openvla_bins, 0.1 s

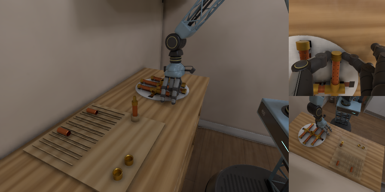R 171 -13 893, 6 92 38, -53 35 -77, 23, tips 0 -25 175, 30 95 176, 0 21 177, -30 96 176. Base. Camera 437, 1 -88 -47

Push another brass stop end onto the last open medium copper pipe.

127 128 129 128 128 128 14 128 128 128 128 128 128 128 128 128 128 128 128 128 128 128
